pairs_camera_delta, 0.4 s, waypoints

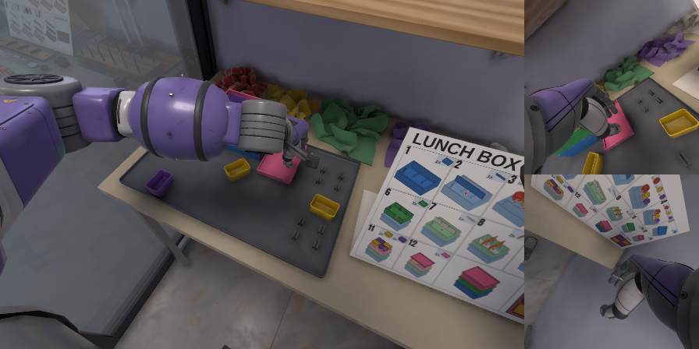R 327 174 225, -9 100 -4, 68 9 73, 46, tips 15 16 124, 21 78 125, 4 78 125, -12 79 122. L 69 -39 565, 5 52 85, -45 77 -45, 19, tips 15 -30 124, 24 -64 126, 7 -64 126, -10 -40 66. Base. Head 24 54. Camera 566, 0 -59 -81

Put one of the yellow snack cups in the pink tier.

R: position x=+0 y=+0 z=+0 grip=-1 thumb thumb_x=+0 thumb_y=+0 thumb_z=+1 index index_x=+0 index_y=+0 index_z=+0 middle middle_x=+0 middle_y=+0 middle_z=+0 ring ring_x=+0 ring_y=+0 ring_z=+0 | L: position x=+71 y=+106 z=+3 rotation rx=-0.8 ry=+1.8 rz=+3.4 grip=+1 thumb thumb_x=+0 thumb_y=-1 thumb_z=+1 index index_x=+0 index_y=+0 index_z=+0 middle middle_x=+0 middle_y=+0 middle_z=+0 ring ring_x=+0 ring_y=+0 ring_z=-1 | base forward=+0 left=+0 turn_left=+0.0 | head pan=+0.0 tilt=-0.1
